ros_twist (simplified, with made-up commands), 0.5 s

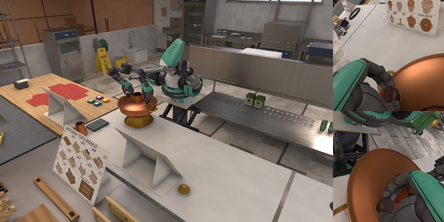R 482 -178 231, 0 0 -100, -60 80 -1, 24, tips 15 28 124, 24 66 125, 7 67 125, -10 40 63, -22 40 56. L 480 32 232, 0 0 -100, -35 -94 0, 24, tips 16 -28 124, 24 -65 125, 5 -67 125, -10 -40 63, -21 -39 56. Base. Camera 1579 1115 981, -68 -55 -48, -62 78 0

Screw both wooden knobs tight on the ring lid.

right_twist: {linear: {x: 0.000, y: 0.003, z: 0.000}, angular: {x: -0.01, y: 0.00, z: -2.06}}
right_gripper: {position: 0.009}
right_thumb: {thumb_x: 0.000, thumb_y: 0.000, thumb_z: 0.000}
right_index: {index_x: 0.000, index_y: 0.000, index_z: 0.000}
right_middle: {middle_x: -0.001, middle_y: -0.002, middle_z: 0.000}
right_ring: {ring_x: 0.000, ring_y: 0.002, ring_z: -0.008}
right_little: {little_x: 0.000, little_y: 0.002, little_z: -0.007}
left_twist: {linear: {x: -0.003, y: -0.001, z: 0.002}, angular: {x: 0.00, y: -0.01, z: -2.08}}
left_gripper: {position: 0.009}
left_thumb: {thumb_x: -0.001, thumb_y: -0.013, thumb_z: -0.006}
left_index: {index_x: -0.002, index_y: 0.007, index_z: -0.002}
left_middle: {middle_x: 0.000, middle_y: 0.006, middle_z: -0.003}
left_ring: {ring_x: 0.000, ring_y: -0.002, ring_z: -0.008}
left_little: {little_x: 0.000, little_y: -0.002, little_z: -0.006}
cmd_vel: {linear: {x: 0.000, y: 0.000}, angular: {z: 0.000}}
